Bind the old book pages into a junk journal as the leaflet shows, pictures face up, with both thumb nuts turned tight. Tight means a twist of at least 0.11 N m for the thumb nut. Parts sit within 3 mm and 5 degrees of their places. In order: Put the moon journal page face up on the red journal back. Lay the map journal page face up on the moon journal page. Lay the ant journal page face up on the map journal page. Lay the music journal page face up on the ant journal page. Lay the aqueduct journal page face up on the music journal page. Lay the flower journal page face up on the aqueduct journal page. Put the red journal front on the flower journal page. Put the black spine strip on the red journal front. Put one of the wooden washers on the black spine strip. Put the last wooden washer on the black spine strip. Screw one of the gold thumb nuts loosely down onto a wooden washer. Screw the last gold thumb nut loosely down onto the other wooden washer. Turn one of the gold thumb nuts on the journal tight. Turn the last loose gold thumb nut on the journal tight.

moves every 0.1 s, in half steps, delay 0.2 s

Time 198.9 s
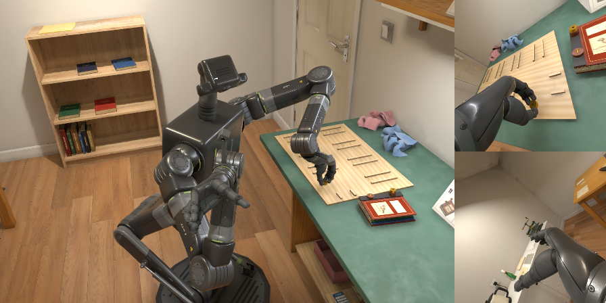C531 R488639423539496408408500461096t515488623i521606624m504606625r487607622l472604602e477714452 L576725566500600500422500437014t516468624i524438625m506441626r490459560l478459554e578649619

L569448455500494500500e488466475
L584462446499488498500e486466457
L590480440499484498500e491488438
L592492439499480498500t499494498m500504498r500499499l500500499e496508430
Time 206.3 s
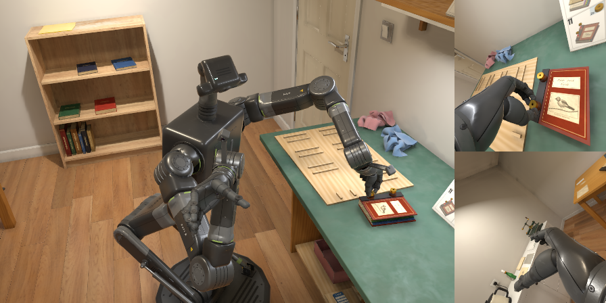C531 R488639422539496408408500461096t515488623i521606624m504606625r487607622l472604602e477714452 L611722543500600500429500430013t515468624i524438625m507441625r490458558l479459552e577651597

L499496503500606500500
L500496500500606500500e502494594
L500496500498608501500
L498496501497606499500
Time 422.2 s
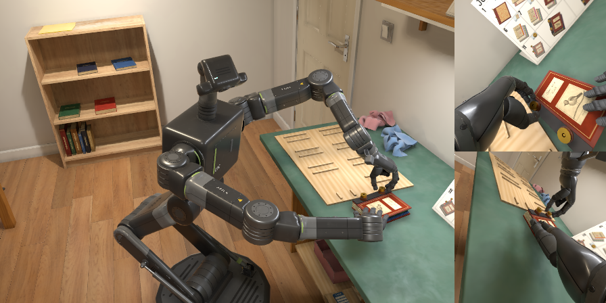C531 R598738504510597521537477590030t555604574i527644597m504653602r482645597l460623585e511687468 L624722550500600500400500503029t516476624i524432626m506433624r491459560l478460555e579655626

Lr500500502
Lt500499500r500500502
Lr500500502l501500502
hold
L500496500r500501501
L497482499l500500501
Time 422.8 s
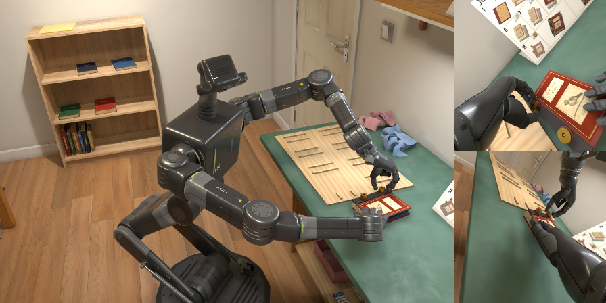C531 R598738504510597521537477590030t555604574i527644597m504653602r482645597l460623585e512687468 L624722550500600500400500503029t515475624i524432626m506431625r490459565l478460558e579655626

L491468496t500501500
L469472486l500501501
L443484473i499499499m500499500
L430496467
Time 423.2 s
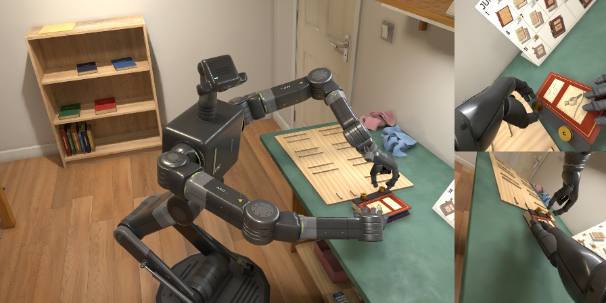C531 R598738504510597521537477590030t555604574i527644597m504653602r482645597l460623585e511687468 L622719550500600500400500503029t515475624i524432626m506431625r490460566l478460559e579654626

L431500469t500501500
L445502477i500499500e499492475
L463502485e498488480
L481500491e499496487
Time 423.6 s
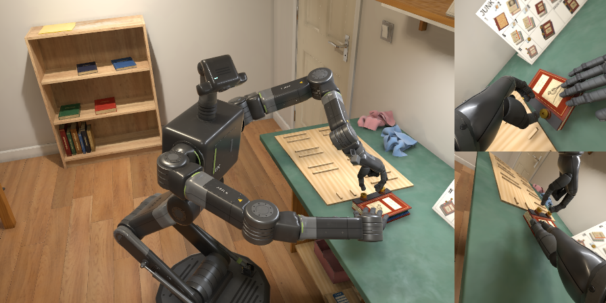C531 R598738504510597521537477590030t555604574i527644597m504653602r482645597l460623585e512687468 L609718543500600500400500503030t515476624i523431625m506430625r490460566l479461560e579652622

L488500495e499498491
Le501502497
hold
Rm500479518
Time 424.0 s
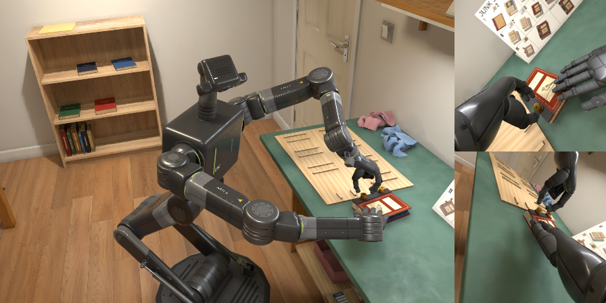C531 R598738504510597521537477590030t555604574i527644597m504653602r482645597l460623585e512686468 L605718541500600500400500503031t515476624i523430625m506430625r490460566l479461560e579651619

hold
hold
L500506500
L500514500
L500518500
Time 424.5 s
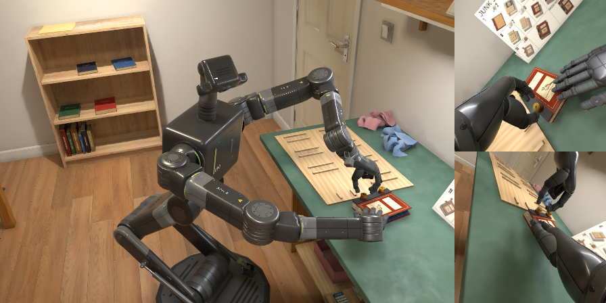C531 R598739504510597521537477590030t555604574i527644597m504653602r482645597l460623585e512687467 L605718541500600500400500503031t515476624i523430625m506430625r490460566l479461560e579651619

Ri500500499m501478519 L500516500
L498512501
Ri500499500
Ri500500501
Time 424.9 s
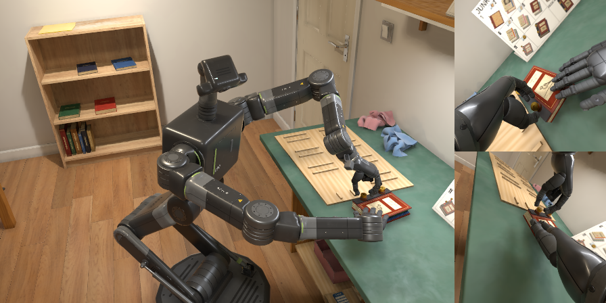C531 R598739504510597521537477590030t555604574i527644596m504654602r482645597l460623585e512687467 L606721541500600500400500503031t515476624i523430625m506430625r490460566l479461560e579653619

L500500500
hold
Rm500478519
Ri500498502
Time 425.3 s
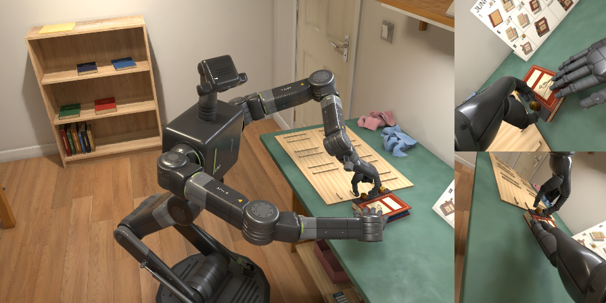C531 R598739504510597521537477590030t555604574i527644596m505654602r482645597l460623585e512687467 L605722542500600500400500503031t515476624i523430625m506430625r490460566l479461560e579653619

hold
hold
Ri500500499 Lt500496500i500504500m500505500
Rm500478519
Lt500496500i500504500m500505500
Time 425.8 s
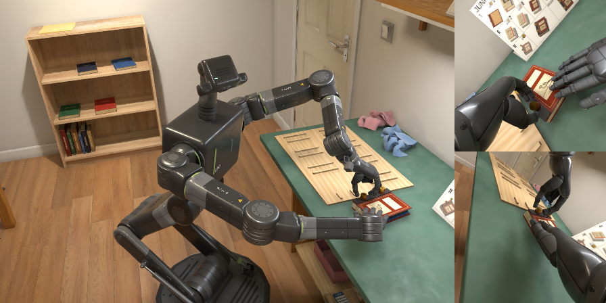C531 R598739504510597521537477590030t555604574i527643597m504653602r482645597l460623585e512687467 L605722542500600500400500503030t515476624i524431625m506431625r490460566l479461560e579653619

Lt500496500i500504500m500505500
Ri500500501 Li500504500m500505500
Rm500477519 Lt500496500i500504500m500505500
Lt500501500i500504500m500505500
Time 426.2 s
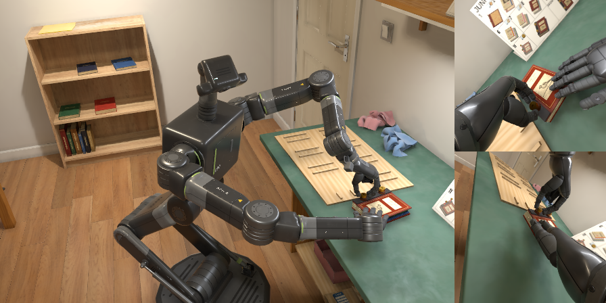C531 R598739504510597521537477590030t555604574i527644596m504654602r482645597l460623585e512687467 L605722541500600500400500503019t515471624i524437625m506438626r490460566l479461560e579653619

Li500504500m500505500
L500498500i500504500m500506500
Li500505500m500500499
L497498499500506500500t500495499i500501499m500503498
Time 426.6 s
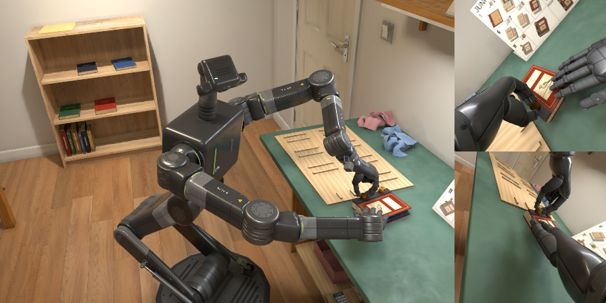C531 R598738504510597521537477590030t555604574i527644597m504653602r482645597l460623585e512687467 L606722542500600500400500503016t515472624i524440625m506442626r490460566l479461560e579653619

L497498499500514500500t501487497i499504498m500506497r500499498l500499498
L498498501498528501500t501481495i498507497m500509496r500500497l501500497
L500498500498538501500t501484495m500509496l501499497e498500532
L499498498500546500500t500484495i499508497r500500497l501499497
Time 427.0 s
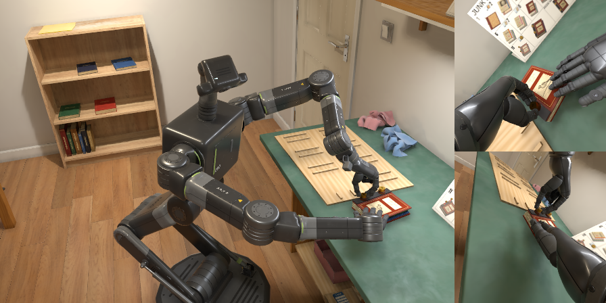C531 R598738504510597521537477590030t555604574i527644597m504653602r482645597l460623585e512687467 L605722541500600501400500510013t516470624i524441625m506443626r490460565l478461558e579653620

L499498498500548500500r500500497
L499498498500544500500t497483495i498509497m499509496l500500498
Rm500479518 L498498497498536501500t496481494i498510497r500500497l500500498
L498498497497524499500t494479492i498512496m500509495l500500498
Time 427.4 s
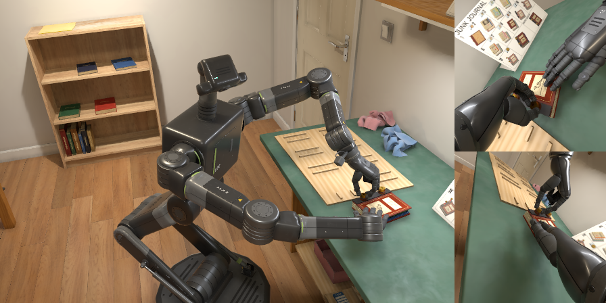C531 R598738504510597521537477590029t555604574i527644597m504653602r482645597l460623585e512686468 L606722542500600501410500543011t520469624i524441625m506445625r490460561l479460555e579655629

L499498498499512498500t494478492i498513495m500509495r500499497l500499498
Lt493478492l500499498
Lr500499498
Lt492478491
